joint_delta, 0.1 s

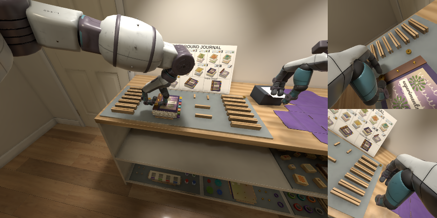R joints 149 70 -100 113 -104 71 -133, 741 -351 173, 0 0 -100, 100 0 0, 40, tips 22 28 153, 30 88 154, 6 88 154. L joints 149 28 -116 100 95 -104 158, 737 146 59, 0 -5 -100, 5 -100 5, 11, tips 24 -36 133, 26 -80 135, 9 -55 92. Torso joints 271. Base. Camera 265 16 413, 78 15 -61, 18 -98 0

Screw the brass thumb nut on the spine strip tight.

R500500500500500500500501t500500500i500500500m500500500 L500500500500500500500499t500499500i500502500m500500499 B500500500
